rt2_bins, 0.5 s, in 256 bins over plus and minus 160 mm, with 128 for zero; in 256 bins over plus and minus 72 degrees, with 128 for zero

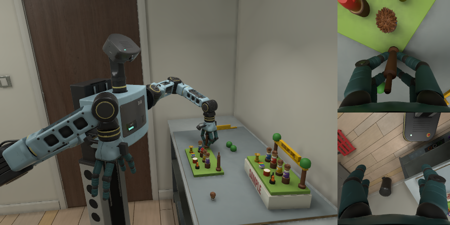R 279 -370 270, 0 0 -100, 0 100 0, 112, tips 19 -66 131, 19 66 131, -19 66 131, -19 -66 131. L 352 391 61, 0 0 -100, -84 54 0, 10, tips 19 11 130, 19 -15 131, -19 -6 128, -19 5 128. Base. Camera 675 -825 652, -41 86 -30, 91 41 -5

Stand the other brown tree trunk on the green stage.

0 128 128 128 128 128 128 0 128 128 128 128 128 128 128 128 128 128 128 128 125 129 127 128 128 152 255 128 128 128 128 128 128 128 128 128 128 128 128 128 128 128
